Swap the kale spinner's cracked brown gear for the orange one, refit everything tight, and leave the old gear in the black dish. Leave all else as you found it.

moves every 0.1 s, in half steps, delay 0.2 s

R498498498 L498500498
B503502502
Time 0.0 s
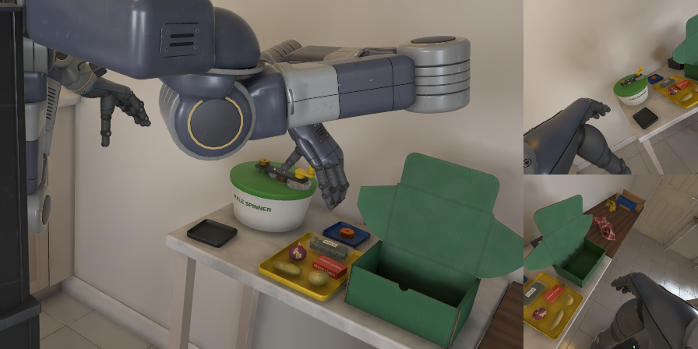C521 R536598503492594534584524451096t515488623i521606624m504606625r487607622l472604602e560530438 L438601554529595504444521420096t515512623i521394624m504394625r487393622l472396602e405621489

B510508509
B519516517
B528524525
B536531531
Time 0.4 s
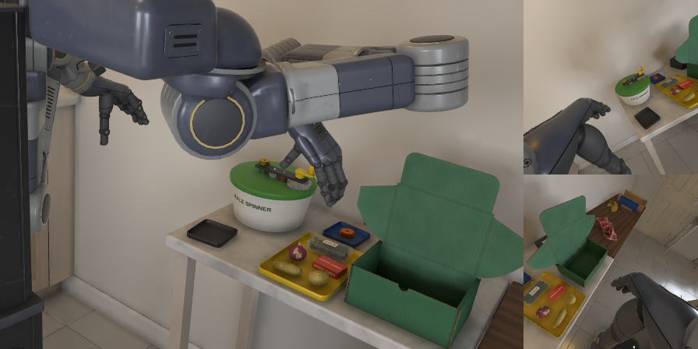C521 R535598510491594534585525454096t515488623i521606624m504606625r487607622l472604602e560530447 L435601557529596506446521418096t515512623i521394624m504394625r487393622l472396602e404621494

B542536537
B546539540
L498498498 B547541542
B547541542
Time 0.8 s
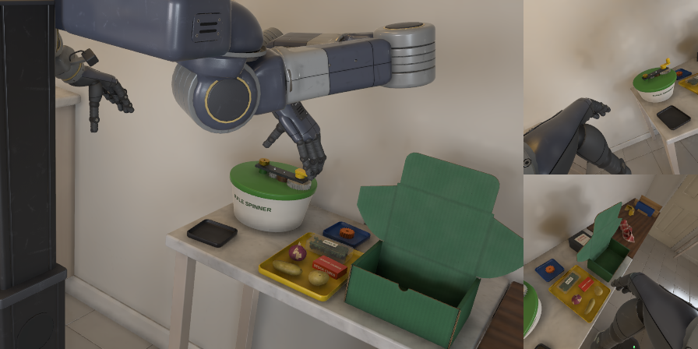C521 R525598546488594532590524463096t515488623i521606624m504606625r487607622l472604602e557530484 L421602582528596508456520413096t515512623i521394624m504394625r487393622l472396602e397621514

B545539541
B541535537
B535530532
B528524525
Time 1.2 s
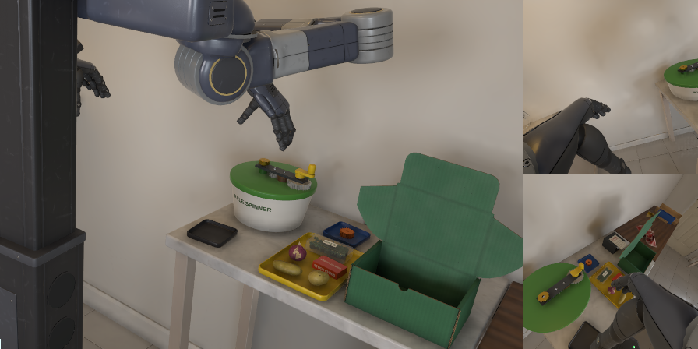C521 R510598582484594530594524475096t515488623i521606624m504606625r487607622l472604602e549530525 L402602606527596511467520408096t515512623i521394624m504394625r487393622l472396602e387621535

B520517518
B510509509
hold
hold
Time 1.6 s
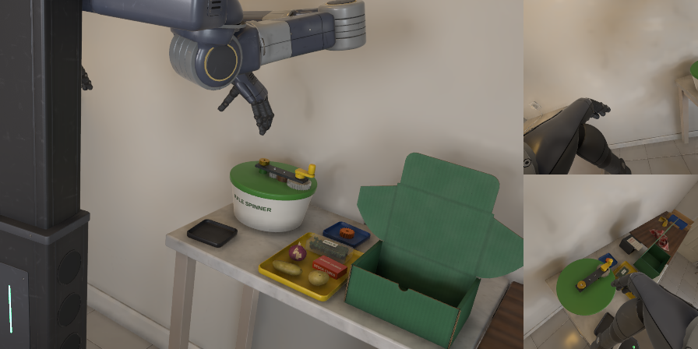C521 R500598599482594529595524480096t515488623i521606624m504606625r487607622l472604602e544530543 L391602616527595513472520406096t515512623i521394624m504394625r487393622l472396602e381621544

hold
R500502502
hold
hold
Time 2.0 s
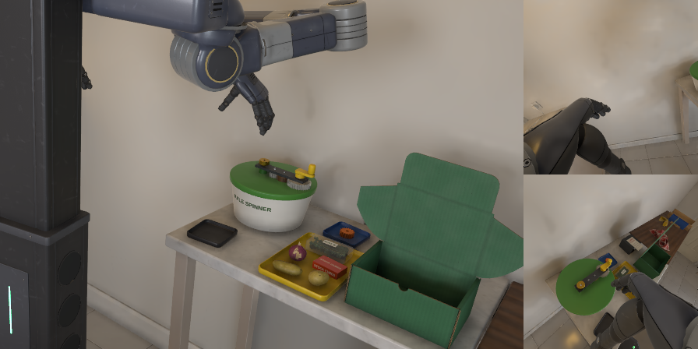C521 R501598597482594530595524480096t515488623i521606624m504606625r487607622l472604602e544530543 L393601614526596513472521406096t515512623i521394624m504394625r487393622l472396602e381621544

hold
hold
hold
hold
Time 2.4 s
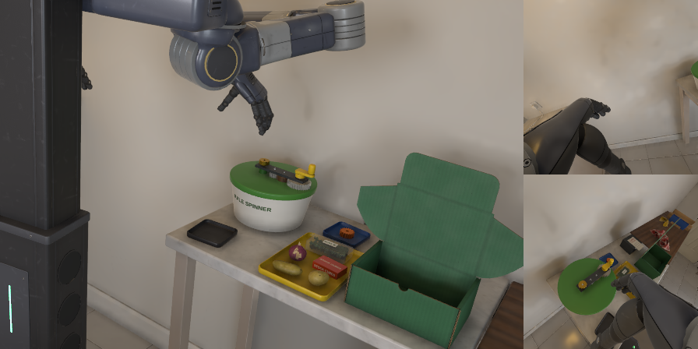C521 R501598598482594530595524480096t515488623i521606624m504606625r487607622l472604602e544530543 L392601615527596513472521406096t515512623i521394624m504394625r487393622l472396602e381621544

R500504500 L500504500e498504502
R498518500e500520502 L500518500e498518502
R498532498e500534500 L498532498e500534502
R498538498e500540500 L498538498e498542502
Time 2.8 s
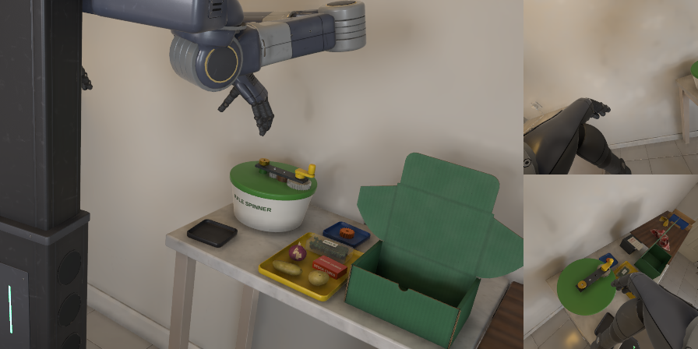C521 R501600598482594530595524480096t515488623i521606624m504606625r487607622l472604602e544532543 L392603615527596513472521406096t515512623i521394624m504394625r487393622l472396602e381623544

R500532498e500534500 L500532498e496536504
R500518498e500520500 L498518498e498522504
hold
hold
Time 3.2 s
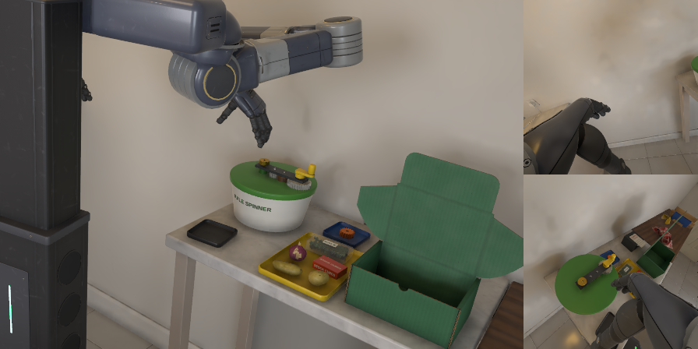C521 R501607598482594530595524480096t515488623i521606624m504606625r487607622l472604602e544539543 L392610615527596513472521406096t515512623i521394624m504394625r487393622l472396602e381630544

hold
hold
L500500498
hold
Ri501500500r500489501l500498501
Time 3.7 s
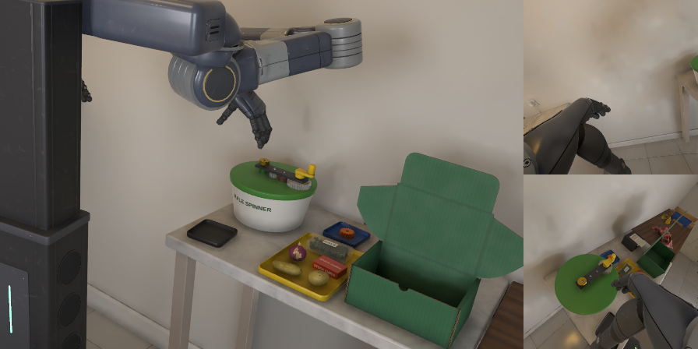C521 R501607598482594530595524480096t515488623i521606624m504606625r487607622l472604602e544539543 L392610615527596513472521406096t515512623i521394624m504394625r487393622l472396602e381630544

Ri502500500m501500500r500458494l502476507
Ri502500500m502500500r502437467l506446496
Rm502500500r503451448l507440468
Rr502479458l505464455
Rl501490466
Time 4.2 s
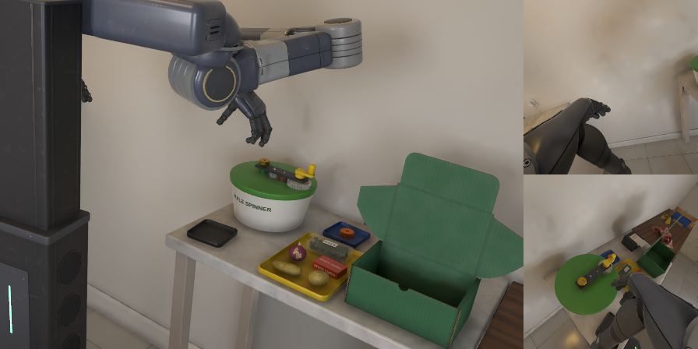C521 R501607598482594530595524480096t515488623i523605624m505606625r489548601l476560605e544539543 L392610615527596513472521406096t515512623i521394624m504394625r487393622l472396602e381630544

Rl500501485
Rr500500498
Rr500500498l500501497 Lm500502500
Rr500500498 Li498500500m500519499r500511501l500502501
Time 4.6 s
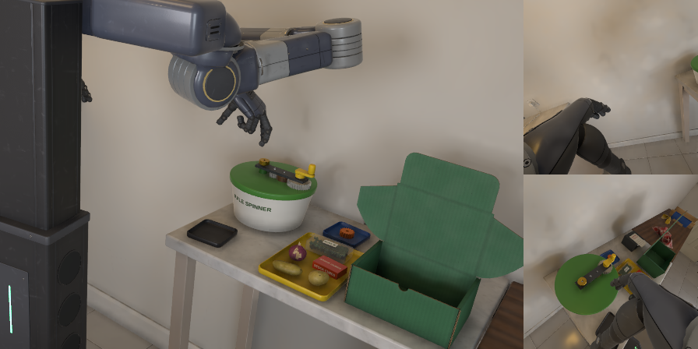C521 R501607598482594530595524480096t515488623i523606624m506606625r490539570l478538562e544539543 L392610615527596513472521406096t515512623i521394624m504394625r487393622l472396602e381630544

Rr500500498 Li496500500m500544485r500542494l502524507
Li495500500m502554462r502563467l506554496
Rr500501499l501500500 Lm502539457r503549448l507560468
Rr500501499 Li498500500m502516471r502521458l505536455
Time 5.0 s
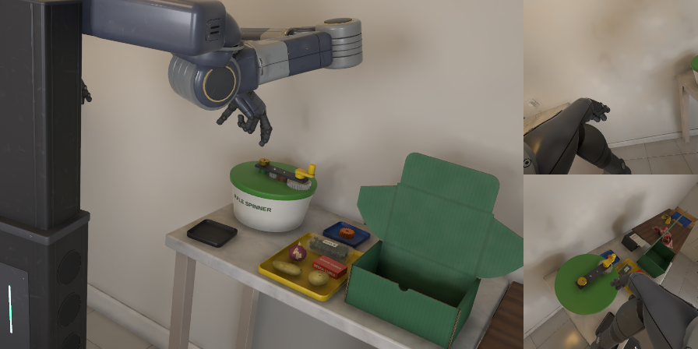C521 R501607598482594530595524480096t515488623i523606624m506606625r490539567l478539560e544539543 L392610615527596513472521406085t515512623i518395624m504430616r487425619l473413608e381630544

Ll501510466
Lm500501494l500499485
Lm500500495r500500498
R498500498 Lr500500498l500499497
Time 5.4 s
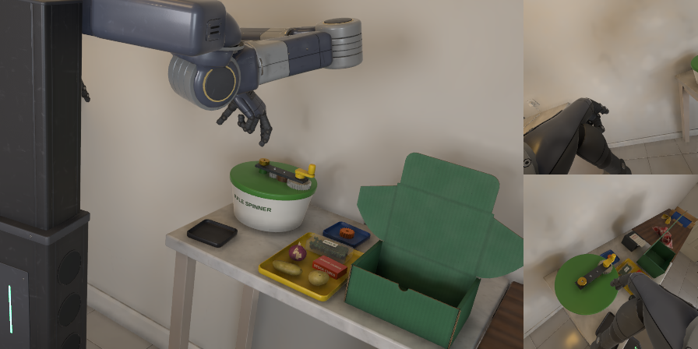C521 R501607598482594530595524480096t515488623i523606624m506606625r490540567l479539560e544539543 L392610615527596513472521406072t515512623i515395624m506456579r490461570l478462564e381630544

R494502496500500504500 Lr500500498
R488508491498502510500 Lr500500498
R481514487497506518500e506506492 Ll501500500
R471518485495508526500e509504488 Lr500499499
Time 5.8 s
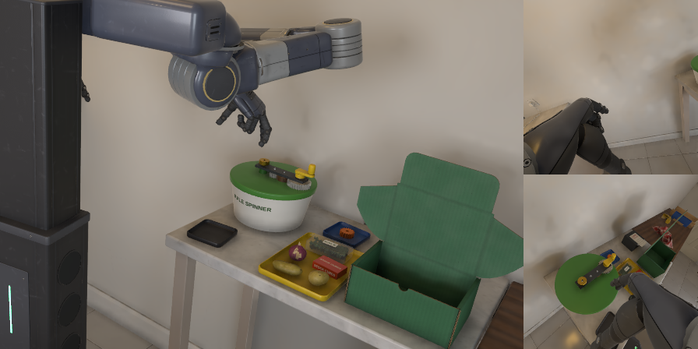C521 R500608598480594529594526480096t515488623i523606624m506606625r490540567l479539560e544540543 L392610615527596513472521406072t515512623i515394624m506456574r490461568l478461560e381630544

R463518480495508532500e511510484 Lr500499499
R455518480494512540500e513516481
R445514480494516546500e515514477
R437508481494520552500e515516475
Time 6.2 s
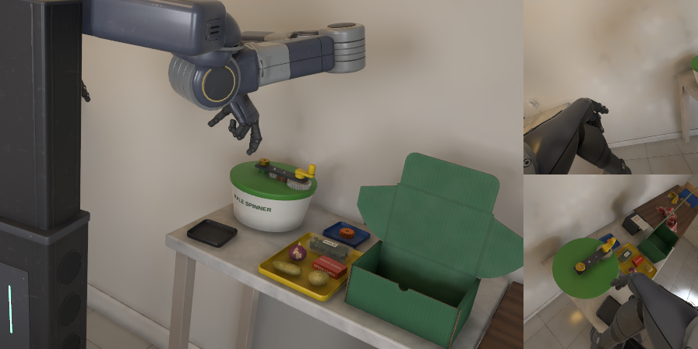C521 R493611594463589528585544473096t515488623i523606624m506606625r490540567l479539560e547542540 L392610615527596513472521406072t515512623i515394624m506456574r490460567l479461560e381630544

R429498483494526558500e517520471
R426484489493532564500e517522467
R426468499493536570500e518524463
R430450509493542574500e518528459
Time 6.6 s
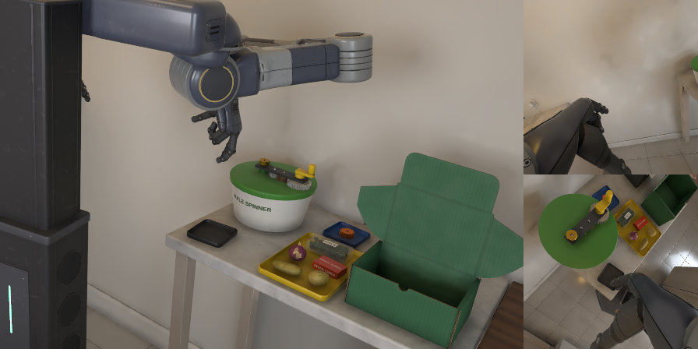C521 R477612591435569534554572457096t515488623i523606624m506606625r490540567l479539560e550545533 L392610615527596513472521406072t515512623i515394624m506456574r490460567l479461560e381630544

R441432522493548576500e516530457
R458418536491554580500e514532455
R482408551491562582500e514532449
R511402563489568582500e512536448
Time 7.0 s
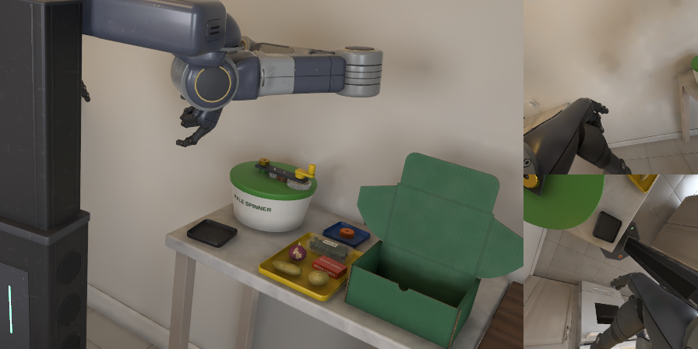C521 R462598596423530556492583444096t515488623i523606624m506606625r490540567l479539560e554551524 L392610615527596513472521406072t515512623i515394624m506456574r490460567l479461560e381630544

R541400568486570584500e510534444
R573408571482574583500e506534446
R601424572474580585500e504536448
R617446567466580589500e502534456
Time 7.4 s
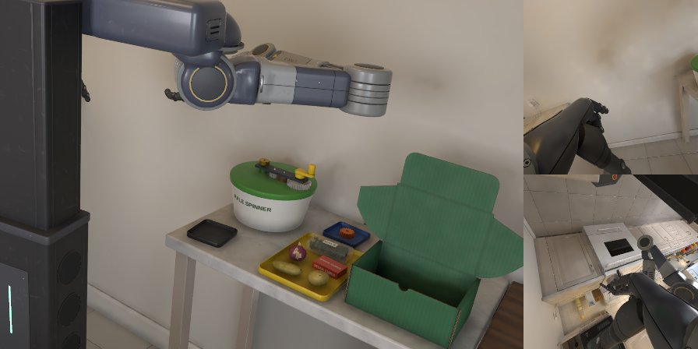C521 R469576612454497589422550461096t515488623i523606624m506606625r490540567l479539560e556557512 L392610615527596513472521406072t515512623i515394624m506456574r490460567l479461560e381630544

R618472557458574590500
R604498548452568592500
R588516538450564594500
R575530527450560594500
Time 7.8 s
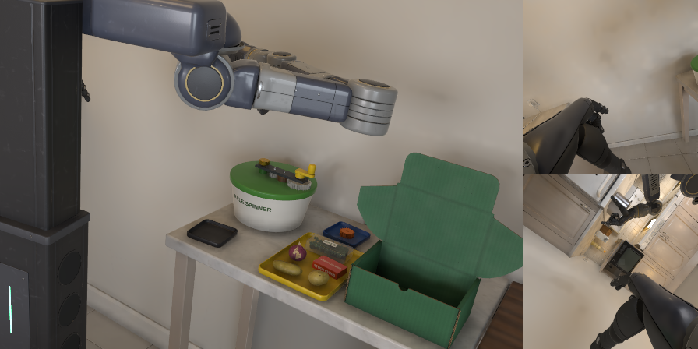C521 R496567626509514599402483511096t515488623i523606624m506606625r490540567l479539560e556561507 L392610615527596513472521406072t515512623i515394624m506456574r490460567l479461560e381630544

R563540517454558592500e499492518
R556546504458560586500e499490520 L498500498
R548550494460560582500e499490520
R541552486463558576500e499486520
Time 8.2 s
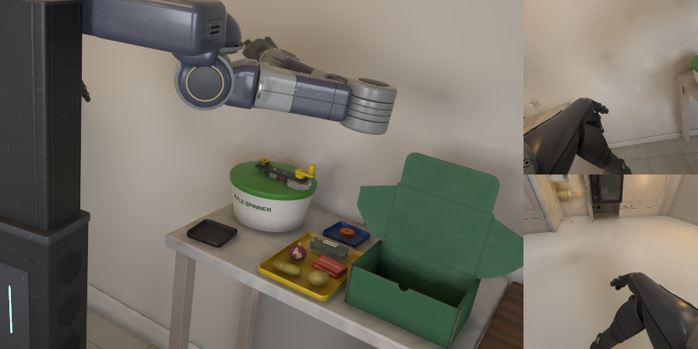C521 R513576631523561576449441563096t515488623i523606624m506606625r490540567l479539560e556559509 L392610615527596513472521406072t515512623i515394624m506456574r490460567l479461560e381630544

R533552479467558569500e499490518
R527548473471556561500e499490516 Le500498498
R521546467474554553500e499490514
R518542465474552547500e499490516
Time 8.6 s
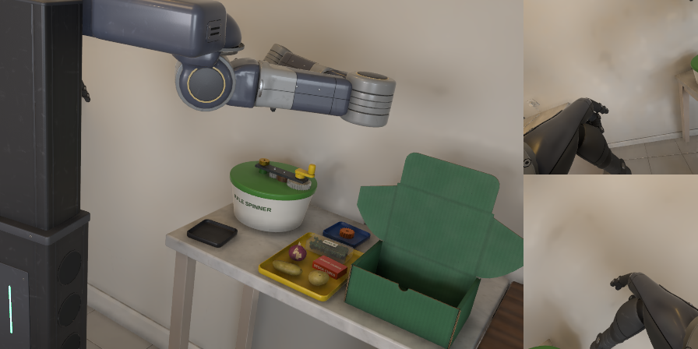C521 R521589626507587548517451586096t515488623i523606624m506606625r490540567l479539560e556557512 L392610615527596513472521406072t515512623i515394624m506456574r490460567l479461560e381630544

R514536465476548539500e499488516
R509530466481542531500e497492516
R505526468483536525500e499496512
R503522470485532521500e498494510
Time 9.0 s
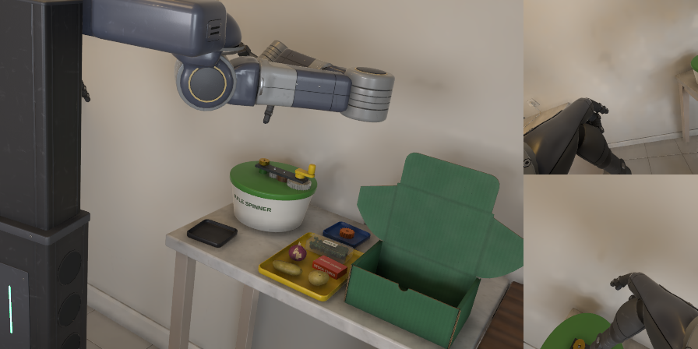C521 R524599618491594532561479577096t515488623i523606624m506606625r490540567l479539560e556555515 L392610615527596513472521406072t515512623i515394624m506456574r490460567l479461560e381630544

R501516474487526515500e498492510
R501510480490518510500e500494506
R501506486494512506500e500498504
R498502492498506504500
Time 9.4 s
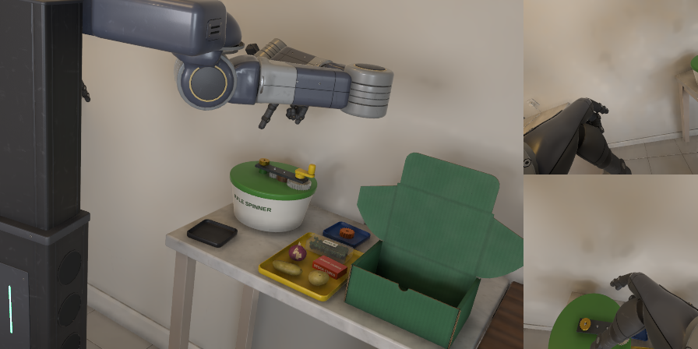C521 R525604612483595525578497562096t515488623i523606624m506606625r490540567l479539560e555554516 L392610615527596513472521406072t515512623i515394624m506456574r490460567l479461560e381630544

R498500496
hold
hold
hold
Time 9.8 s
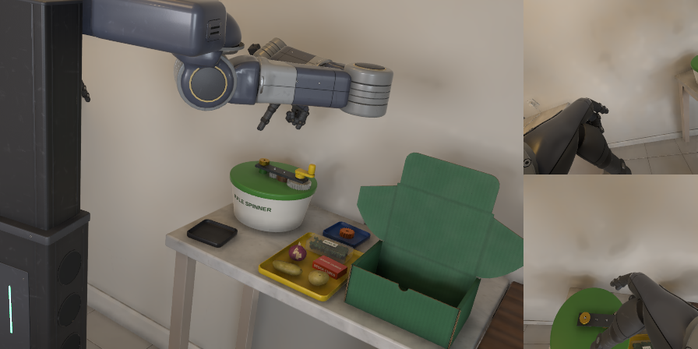C521 R525604611482595524581500559096t515488623i523606624m506606625r490540567l479539560e555554516 L392610615527596513472521406072t515512623i515394624m506456574r490460567l479461560e381630544

hold
R498498498
R496496498
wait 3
R496506500496518500500t500506501i500490501m500493500 L520504499502508498500t500494502i500506502
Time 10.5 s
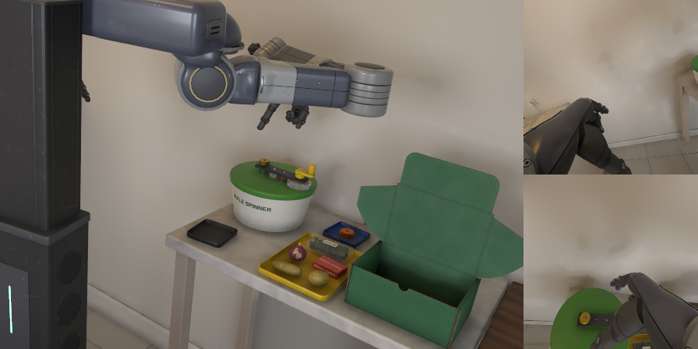C521 R525604611482595524581500559096t515488623i523606624m506606625r490540567l479539560e555554516 L392610615527596513472521406072t515512623i515394624m506456574r490460567l479461560e381630544

R494512502492538500500t500512501i500485501m500488500 L544512502506518494500t500488502i500511502
R490516506490552502500t500512501i500487500m500488500e478498583 L570520505508530492500t500489501i500512501
R490520510488564501500t500513500i501489500m500488500e470500597 L590526508512538491500t500489500i500511500
R490522510486568501500t500512500i501488500m500488500e460506600 L598528508512542489500t500491499i500510499
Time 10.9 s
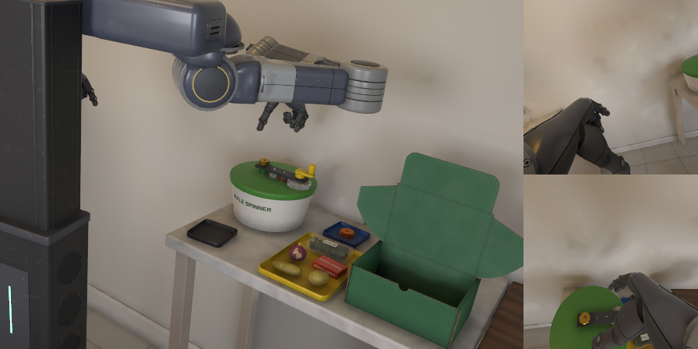C521 R524606612487596523593503538080t515499624i523591625m506595625r490540567l479539560e553554527 L402613616531594513461525412055t515502625i515406626m506456574r490460567l479461560e383630540

R488522507484568501500t500512500i500488500m500488500e454508594 L600528506512544489500t500492500i500504500
R488522507484568503500t500512500i500489500m500488500e450490584 L602526506514542489500i500503500
R488522507486568501500t500510500i500495500m500490500e447470576 L602526506515542487500t500496500i500505500r500500499
R490524510486568501500t500503500i500497500m500495500e441468572 L602528506515542487500t501487499i501516499m500500498r500500497l500500498
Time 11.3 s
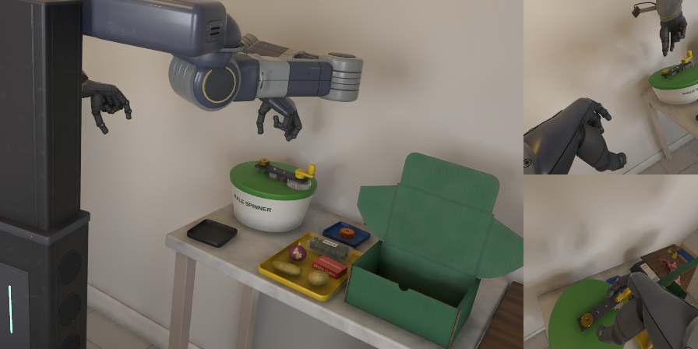C521 R522612614496599516599507486050t515514624i524577625m506580625r490540567l479539560e543554547 L425619618542590509437536431042t515492625i515414625m506456574r490460566l479461560e384630537

R488530511486568501500t500502500m500497500e435474567 L602528508515542487500t500497500i500504500m500500499r500500499l500500499
R487532513486568501500t500502500i500497500e429486565 L604528510512544489500t499503500i499495500m500500501r500500501l500500501
R489530514488566501500t501514498i499492499m500493498r500500497l500500498e432502557 L602526510512542489500t499507500l500500501
R491526512490556502500t500504500i500498500m500498500r500500499l500499500e444520542 L596524508512540489500m500500501
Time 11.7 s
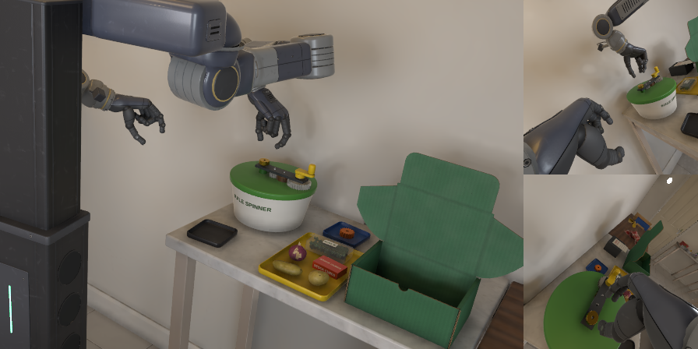C521 R520618616501600506578503438040t515519624i524573625m506574625r490540567l479539560e529549563 L448625619552585502422548459033t515487625i515420625m506456574r490460565l479461559e379630546

R494520508492542502500t500498500i500503500m500501500l500500501e457526528 L588522506512536489500
R496510500496522502500r500500501l500500501 L584520508512534489500
L582520507510532490500
L580520507510532490500
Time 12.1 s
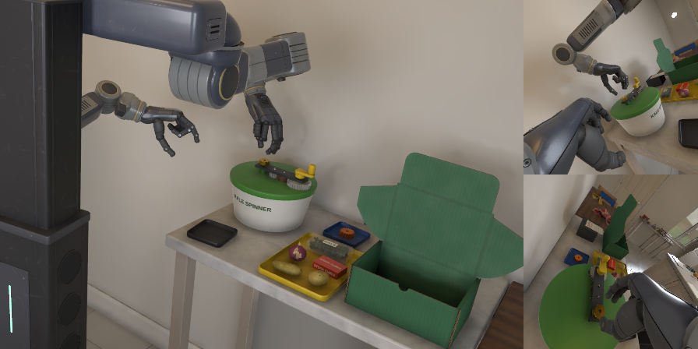C521 R518623618501600499554499416036t515522624i524573625m506572625r490540566l479539560e520553569 L468631621558581493419557486039t515491624i515416625m506456575r490460566l479461559e377627563

R502498498 L580520507510534490500
L580518509510532490500
L578516509510530490500
L566514507510526490500
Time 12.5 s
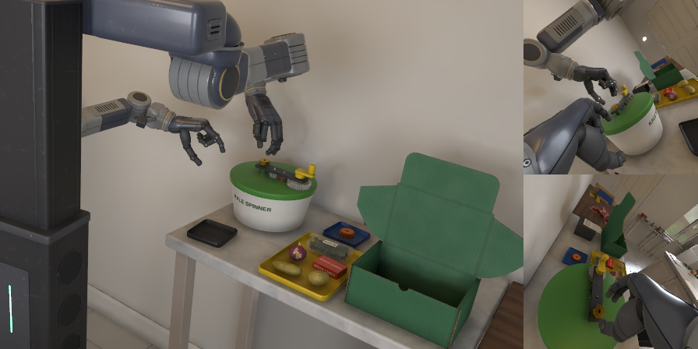C521 R518623618500600500554499416038t515521624i524573625m506573625r490540566l479539560e520553569 L486636622560578483422562511039t515491624i515416625m506456575r490460566l479461559e384620581

L550508502508520492500
L526502499504510496500
hold
hold
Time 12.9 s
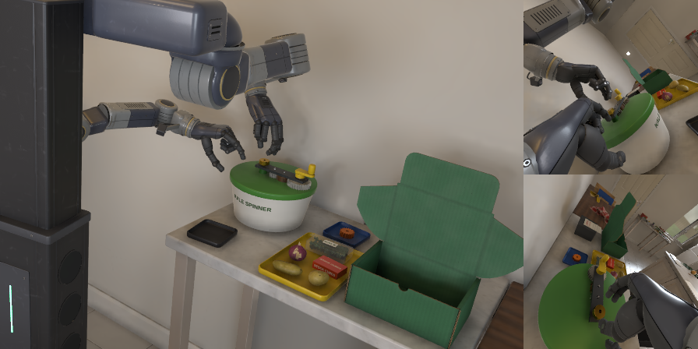C521 R519623618500600500555499416038t515521624i524573625m506573625r490540566l479539560e520552569 L498638623561576478428564526039t515491624i515416625m506456575r490460566l479461559e395613590

hold
hold
hold
hold
hold
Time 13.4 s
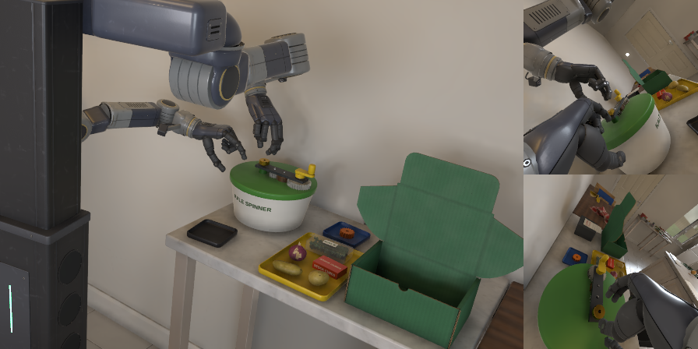C521 R519623618500600500555499416038t515521624i524574625m506573625r490540566l479539560e520552569 L497638623561576478428564526039t515491624i515416625m506456575r490460566l479461559e395613590

hold
R500512498 L502510494
R500526496 L506522494
R500532496 L508526494
R500530496t500504500i500496500m500497500 L504522496
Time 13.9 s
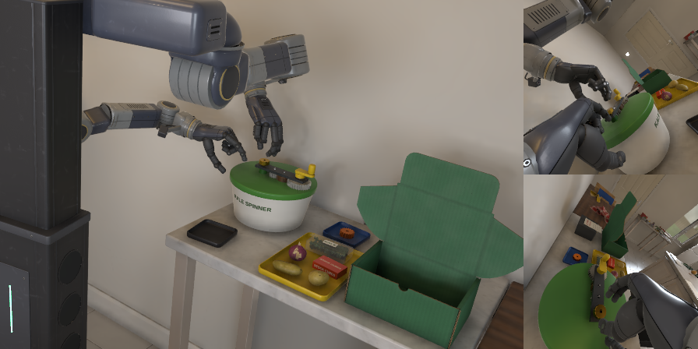C521 R519626618500600500555499416038t515521624i524574625m506573625r490540566l479539560e520554569 L498641623561576478428564526039t515491624i515416625m506456575r490460566l479461559e396613590

R500526496t500505500m500496500 L502520496
R498522496t500505500i500496500m500496500 L500518498
R498512498t500504500i500496500m500496500 L498518498
Rt500499500i500496500m500496500 L498520496
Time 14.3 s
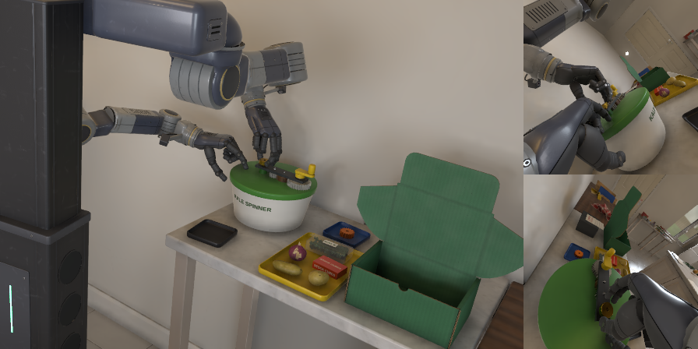C521 R519632618500600500555499416030t515525624i524570625m506569625r490540566l479539560e520558570 L499645623561576478428565526040t515491624i515415625m506456575r490460566l479461559e398613589

Ri500496500m500496500 L500518496
Ri500495500m500496500 Li501505501
Rt500499500i500495500m500496500 Li501507501
Ri500501500m500496500 Li501509501
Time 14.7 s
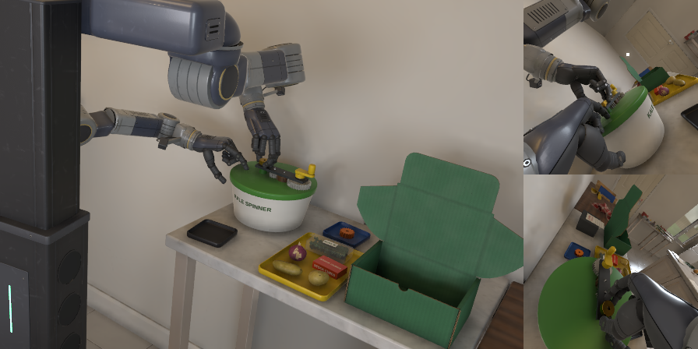C521 R519632618501600500555499416026t515524624i524565625m506564625r490540566l479539560e519559570 L499647623562575478429566525043t515491624i515410625m506456575r490460566l479461559e398612589

Ri500501500m500498500 Li501510501
Rt500507499i499496499m500498499 Li501511501
Rt501517496i499490498m500494497r500500497l500500498 Li501511501
Rt502525493i498486496m500489495l501500497 Li501512500
Rt503525491i498486495m499488494r500500497
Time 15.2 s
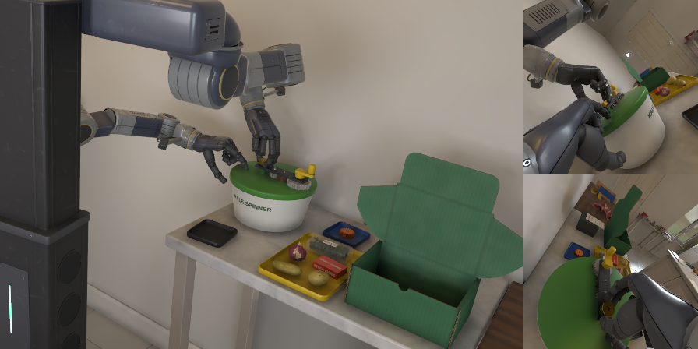C521 R519632618501600500555499416022t515526624i524563625m506562625r490540565l478539559e519559570 L499646623563575478430566525042t515491624i515412625m506456575r490460566l479461559e398612589

Rt503526492i498485495m499487495r500500497l501501497 Li500513500
Rr500500497
Rt503525491r500500497l500500498 Li501513500
Rr500501497l500500498 Li501514500
